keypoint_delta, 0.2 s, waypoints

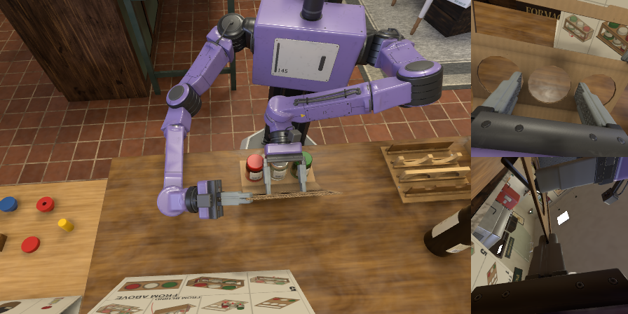R 16 653 312, 95 -29 -12, -5 -51 86, 2. L 121 704 362, 5 49 -87, -100 0 -6, 83. Base. Camera 793, -2 83 55, 100 2 0

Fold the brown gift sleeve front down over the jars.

R501499500499503496499499504 L500501500489498500511500501
